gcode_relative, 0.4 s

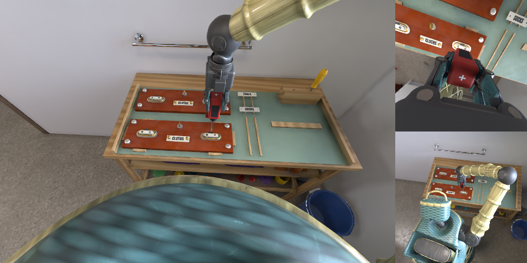R 552 51 257, 0 1 -100, 18 -98 -1, 42. Base. Camera 120 16 699, 55 13 -82, 22 -97 0

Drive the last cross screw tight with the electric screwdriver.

G91 G1 X3.0 Y-15.4 Z-8.8 A0.1 B0.0 C-0.7 S31.6
